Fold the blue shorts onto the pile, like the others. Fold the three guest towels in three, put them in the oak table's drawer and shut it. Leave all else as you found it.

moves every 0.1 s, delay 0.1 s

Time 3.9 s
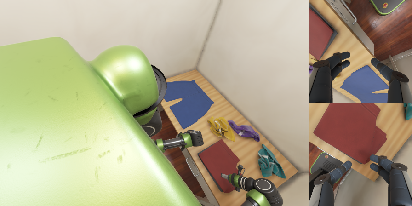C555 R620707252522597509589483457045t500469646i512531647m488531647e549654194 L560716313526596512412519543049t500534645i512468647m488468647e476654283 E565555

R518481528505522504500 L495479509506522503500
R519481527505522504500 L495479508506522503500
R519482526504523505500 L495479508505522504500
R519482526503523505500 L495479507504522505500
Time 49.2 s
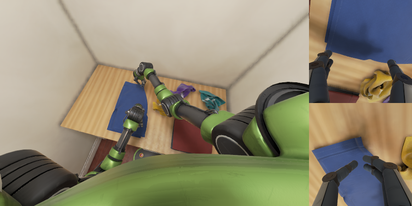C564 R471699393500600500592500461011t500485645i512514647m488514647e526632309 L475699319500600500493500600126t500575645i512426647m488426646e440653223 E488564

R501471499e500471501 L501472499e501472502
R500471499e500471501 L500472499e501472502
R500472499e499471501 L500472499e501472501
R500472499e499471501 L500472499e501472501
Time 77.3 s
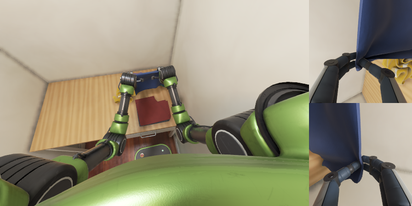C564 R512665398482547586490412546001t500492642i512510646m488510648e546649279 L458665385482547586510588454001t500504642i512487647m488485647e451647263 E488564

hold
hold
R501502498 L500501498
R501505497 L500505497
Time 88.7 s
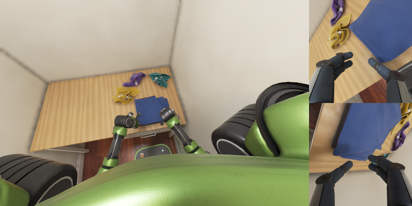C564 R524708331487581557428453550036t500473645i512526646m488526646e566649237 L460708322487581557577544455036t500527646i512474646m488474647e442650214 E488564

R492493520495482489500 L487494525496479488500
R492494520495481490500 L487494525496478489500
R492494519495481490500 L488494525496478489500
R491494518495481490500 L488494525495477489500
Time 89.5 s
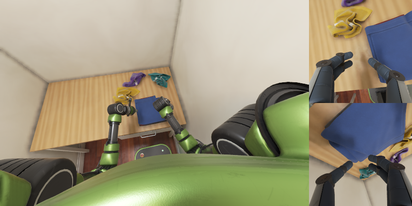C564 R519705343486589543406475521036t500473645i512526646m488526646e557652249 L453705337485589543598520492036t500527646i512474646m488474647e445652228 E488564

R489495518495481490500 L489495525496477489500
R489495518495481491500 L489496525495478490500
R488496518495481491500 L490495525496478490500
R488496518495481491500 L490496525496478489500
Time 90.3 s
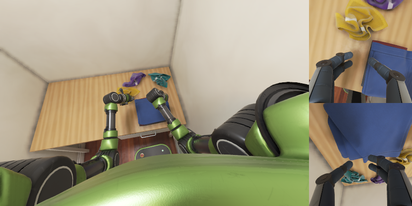C564 R512703355491596526402497479036t500473645i512526646m488526646e547652265 L446703354491596526591498541036t500527646i512474646m488474647e443651247 E488564

R485498519495481492500 L492498528496477491500
R484499519495481493500 L493499529496477493500
R483500519495480495500 L493500529495476494500
R481501519495480496500 L494500530495476495500
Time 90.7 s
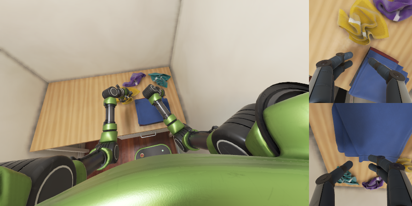C564 R507703361495598519409503459036t500473645i512526646m488526646e542650272 L443703363495598519577492563036t500527646i512474646m488474647e442649256 E488564

R480503519494480497500 L494502531495476496500
R478504519494480496500 L493503531495476496500
R476505519494480497500 L493504532495476496500
R474505519494480497500 L493505532495476496500
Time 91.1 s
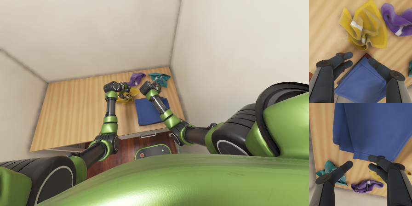C564 R501704366496599512418504443036t500473645i512526646m488526646e538648277 L441704371496599512560493579036t500527646i512474646m488474647e442647264 E488564

R473506519494480497500 L493506533494476497500
R473506518495480497500 L493507532494476497500
R476506516495482497500 L494506529495479497500
R479505513496485498500 L495505524496482497500
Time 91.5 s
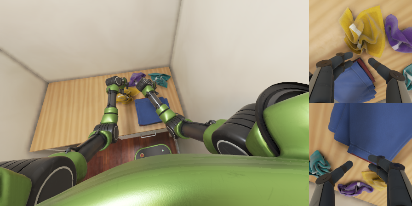C564 R493706372498600505433502426036t500473645i512526646m488526646e532645285 L439706382498600504537497593036t500527646i512474646m488474647e441641277 E488564

R484504509497489498500 L497503517498487498500
R490502506498493499500 L498501511499491499500
R495501503 L499500505
R498500500500498500500
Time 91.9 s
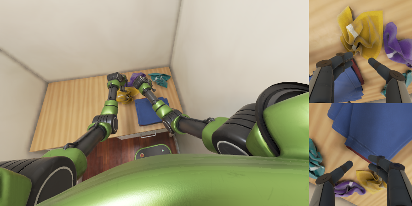C564 R487708376500600500444500417036t500473645i512526646m488526646e528641290 L438708388500600500521500598036t500527646i512474646m488474647e441636285 E488564

hold
hold
hold
R501499500
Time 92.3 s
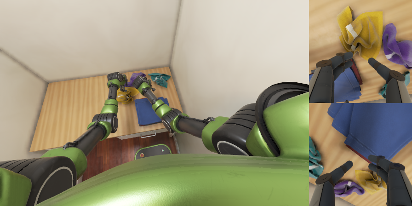C564 R486708376500600500446500416036t500473645i512526646m488526646e527641291 L437708389500600500519500598036t500527646i512474646m488474647e441635286 E488564

B506502503
B517506508
B530510513
B538513517
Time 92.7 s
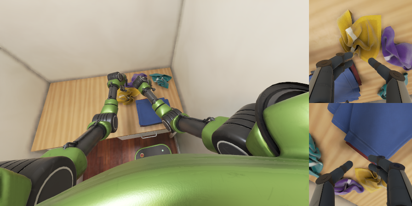C563 R486707378500600501446500416036t500473645i512526646m488526646e525641295 L436707391500600501519499598036t500527646i512474646m488474647e439635290 E488564

B542515519
B542515519
B537513517
B528510513
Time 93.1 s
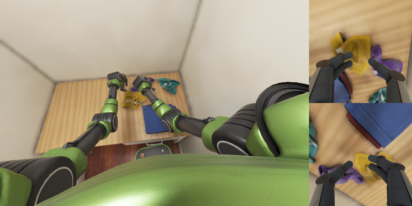C564 R487708375501600500446500416036t500473645i512526646m488526646e528641289 L438709388500600500519500598036t500527646i512474646m488474647e442635284 E488564

B516506508
hold
hold
hold
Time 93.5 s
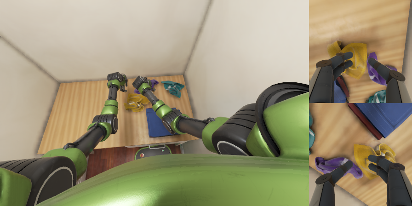C564 R487708375500600500446500416036t500473645i512526646m488526646e528642290 L438708388500600501519499598036t500527646i512474646m488474647e442636285 E488564

hold
hold
hold
hold
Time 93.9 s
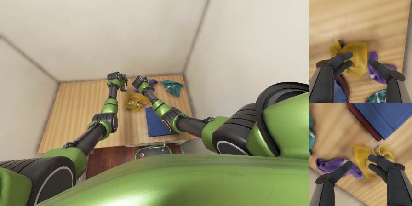C564 R486708377500600500446500416036t500473645i512526646m488526646e527641292 L437708389500600500519500598036t500527646i512474646m488474647e440635287 E488564

hold
hold
hold
hold
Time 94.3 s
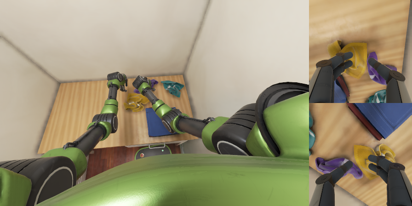C564 R487708376500600500446500416036t500473645i512526646m488526646e527641291 L437707389500600501519499598036t500527646i512474646m488474647e441635286 E488564

hold
hold
hold
R501503499e499503502 L500503498e500503502
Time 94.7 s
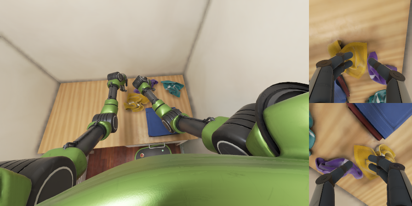C564 R487708376500600500446500416036t500473645i512526646m488526646e527641291 L437708389500600500519500598036t500527646i512474646m488474647e441635286 E488564

R501510498e499511502 L501510498e500510502
R501520498e499519502 L501520498e500518503
R501529499e498524503 L501529499e500523504
R500533499e498526503 L501532500e500525504
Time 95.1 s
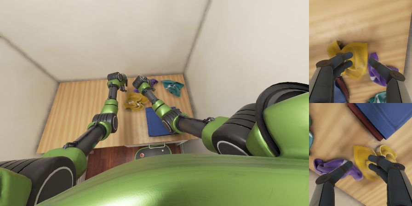C564 R487708376500600500446500416036t500473645i512526646m488526646e527641292 L437708389500600501519499598036t500527646i512474646m488474647e441635287 E488564

R500532500e498527503 L500531499e500526504
R500529499e499527502 L500529499e500526503
R501528499e499527502 L500528498e500526502
R501524498e499527501 L501524498e500527502
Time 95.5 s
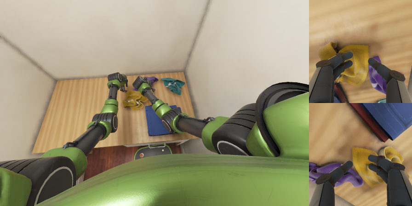C564 R487710376500600500446500416036t500473645i512526646m488526646e527641291 L437709389500600500519500598036t500527646i512474646m488474647e441635287 E488564

R501517498e500524501 L501517498e500524501
L501508499
hold
hold
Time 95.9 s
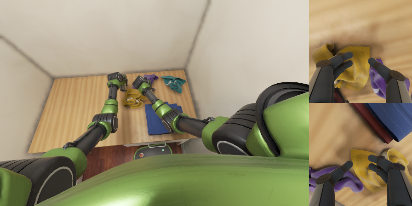C564 R487708376500600500446500416036t500473645i512526646m488526646e527641291 L438708389500600500519500598036t500527646i512474646m488474647e441635286 E488564

hold
R501501500 L501501499
R501503500 L501503500500499500500
R501507501500501500500 L503507501500498500500
R501512502 L504512501500497500500
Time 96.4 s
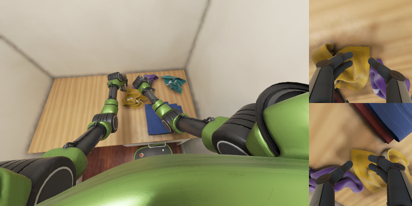C564 R487709376500600500446500416036t500473645i512526646m488526646e527641292 L438709389500600500518500598036t500527646i512474646m488474647e441635287 E488564

R501518503500502500500 L505518501500496500500
R501522503500503500500 L505522501500496500500
R501526502 L504525501500496500500
R501526500500502501500 L503526500500497501500
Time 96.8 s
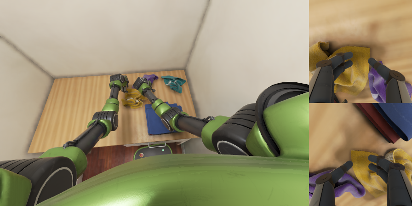C564 R487715378501600500443500418036t500473645i512526646m488526646e526639294 L439715390500600500514500599036t500527646i512474646m488474647e442633290 E488564

R500524499 L502523499
R500520498 L501520499
R500515499 L501514498
R500509499 L501509498
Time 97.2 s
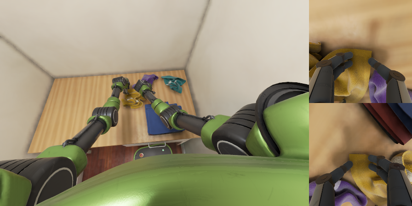C564 R487722378500600500443500418036t500473645i512526646m488526646e524638296 L439722390500600500513500599036t500527646i512474646m488474647e442629294 E488564

R501505499
hold
hold
hold
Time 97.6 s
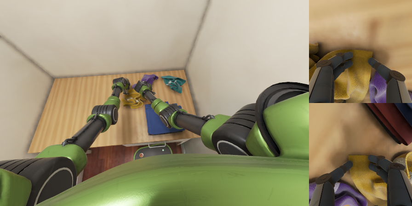C564 R487723378500600500443500418036t500473645i512526646m488526646e524637297 L439723391499600500513500599036t500527646i512474646m488474646e442629295 E488564

Rt500504500i500496500m500497500 Lt500496500i500503500m500504500
Rt500505500m500496500 Lt500495500i500504500m500505500
Ri500496500 Lt500495500
Rt500505500i500496500m500496500 L500501498t500495500i500504500m500505500
Rt500505500i500496500m500496500 Lt500495500i500504500m500504500
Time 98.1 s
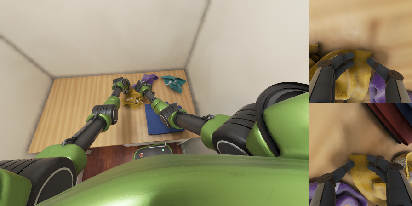C564 R487723378499600500443500418028t500477645i512523646m488523646e524637297 L439723391499600500513500599028t500522646i512477646m488478646e442628296 E488564

Rt500505500i500496500 Lt500495500m500504500
Rt500505500i500496500m500496500 Lt500495500i500504500m500504500
Rt500505500i500496500 Lt500495500m500504500
Rt500505500i500496500m500496500 Lt500495500i500504500m500504500
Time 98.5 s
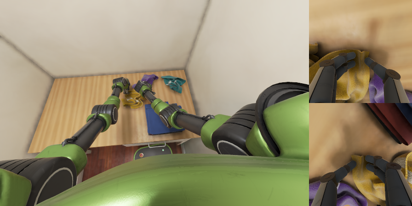C564 R487723378499600500443500418020t500482645i512519646m488520646e524637297 L439723391499600500513500599019t500517645i512481646m488482646e442628296 E488564

Rt500504500i500496500 Lt500495500m500504500
Rt500504500i500496500m500497500 Lt500495500i500504501m500504500
Rt500504500i500496500m500497500 Lt500495500m500504500
Rt500504500i500496500m500497500 Lt500495500i500504500m500505500
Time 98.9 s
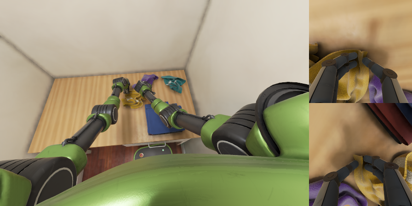C564 R487723378499600500443500418010t500488645i512514646m488516646e524637297 L439723391499600500513500599009t500511646i512485647m488486646e442628296 E488564

Rt500504500i500496500m500497500 Lt500495500i500505500m500505500
Rt500505500i500496500m500496500 Lt500495500i500505500m500505500
Rt500505500i500496500 Lt500499500i500505500m500506500
Rt500501500i500495500m500496500 Lt500499499i500506499m500507499
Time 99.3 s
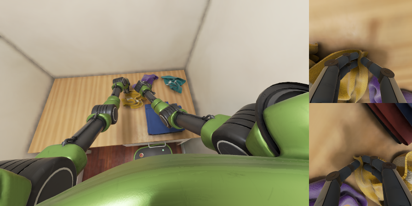C564 R487723378499600500443500418004t500491646i512512647m488514647e524637297 L439723391499600500513500599003t500508647i512487647m488488648e442628296 E488564

Ri500494500m500495500 Li500507499m500508499
Rt500500499i500494499m500495500 Li500507499m500503499
Ri500498499m500494500 Li500507499
Rm500493499 Li500507499
Rm500493499 Lt500492497i500506497m500508497
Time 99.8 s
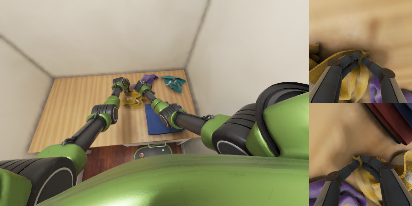C564 R487723378499600500443500418003t500490646i512510647m488510648e524637298 L439723391499600500513500599002t500510646i512492648m488490648e442628296 E488564

Rt500506497i500495498m500494497 Lt500481491i500514493m500517493
R501502499t500517491i500486494m500487493 Lt500472483i500522488m500525488
Rt500527484i500478489m500479488 Lt500470480i500524487m500526486
Rt500529482i500476488m500477488 Li500523487
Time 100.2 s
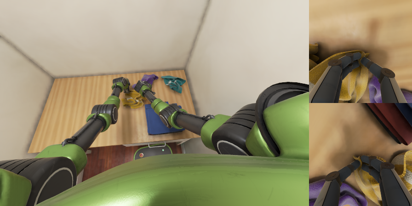C564 R487723378499600500443500418000t500491645i512509646m488508646e524637297 L439723391499600500513500599000t500509646i512493646m488492647e442628296 E488564

Rm500477488
Ri500477488
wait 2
R501498499 L501499497
R501494498500499500500 L500495496
R501486498500498500500 L500487495
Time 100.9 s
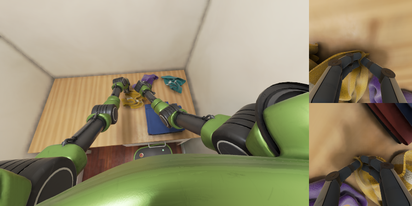C564 R487723378499600500443500418000t500492644i512508646m488507646e524638297 L439723391499600500513500599000t500509645i512494646m488492647e442629295 E488564

R500478498500496499500 L498478493
R499467497500494500500 L497466491500501500500
R499459496500492500500 L496458488
R498455495502491500500 L495454486501501500500
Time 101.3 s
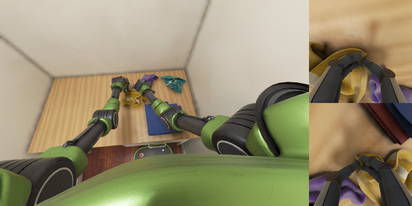C564 R487718377500600500446500416000t500492644i512508646m488507646e526639294 L439718389499600500513500599000t500509645i512494646m488492647e442633289 E488564

R497453495503489500500 L493453485503500500500
R496454493504488499500 L491453483504499500500
R495454491504488499500 L489454482504499500500
R493455490505488499500 L488455480504499500500
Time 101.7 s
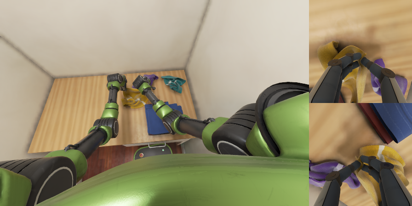C564 R485702376500600503457503410000t500492644i512508646m488507646e529643288 L436702384500600503513497599000t500509645i512494646m488492647e441641277 E488564

R492455489504488500500 L487455479504499501500
R490455489504487500500 L487455479504499501500
R490455489504487500500 L486455479504499501500
R489456490505487500500 L485455480504499501500
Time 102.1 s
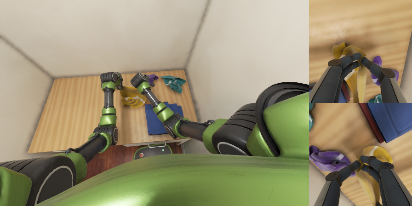C564 R483688373500600508469507405000t500492644i512508646m488507646e530645284 L432688378499600508512492599000t500509645i512494646m488492647e441644270 E488564

R489455491505488500500 L485456481504499500500
R488455493505489500500 L485455483504499500500
R489455494504489499500 L485455484504499500500
R488454496505491499500 L486454486505499501500
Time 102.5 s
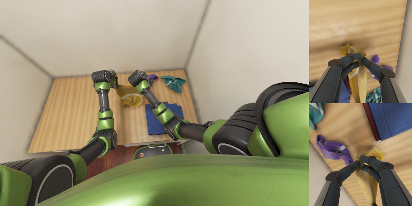C564 R479674371498599513482512402000t500492644i512507646m488507646e530645283 L427674373499599513511487599000t500509645i512494646m488493647e439646266 E488564

R488454497505492499500 L486454487505499501500
R488454497505493499500 L486454487505500501500
R488454497505493499500 L486454488505500501500
R487454496505493499500 L485453488505500501500
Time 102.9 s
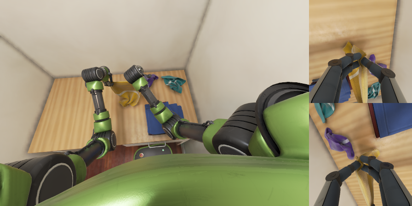C564 R475659370498598518491518402000t500492644i512507646m488506646e527644285 L423659369498598518511482598000t500509645i512494646m488493647e438646266 E488564

R486453497506493499500 L485453489505500500500i500522488m500524487
R487453496506494499500 L485453489505499500500
R486453497506494499500 L485453489505499501500
R486453496506494499500 L485453489505499501500
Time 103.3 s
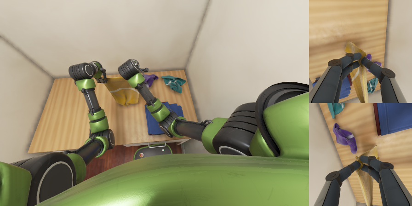C564 R471647370498597523498523403000t500492644i512507646m488506646e523642287 L418646367497597523510477597000t500509645i512494646m488493647e436645267 E488564

R486453496505493499500 L485452490505500501500
R486453496505493499500 L484452491505500501500
R486453496505494499500 L484453492505500501500
R487458497505495500500 L486458493505500500500
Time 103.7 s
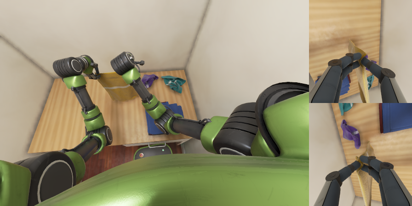C564 R465630369497596529506529405000t500492644i512507646m488506646e515637291 L413630364496595529510471595000t500509645i512494646m488493647e432642273 E488564

R489464497504495500500 L488465494504499500500
R492474498503496500500 L492474496
R495482498 L495482497
L498489498501500500500
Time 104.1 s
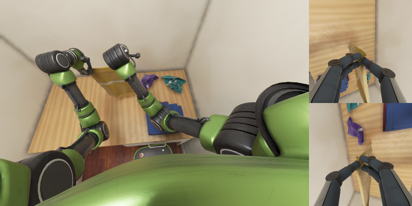C564 R462620369496594533510533406000t500492644i512507646m488506646e512634293 L409620362496594533510467594000t500509645i512494646m488493647e429640276 E488564

R501495499
R502498499501500500500
R502498499
hold
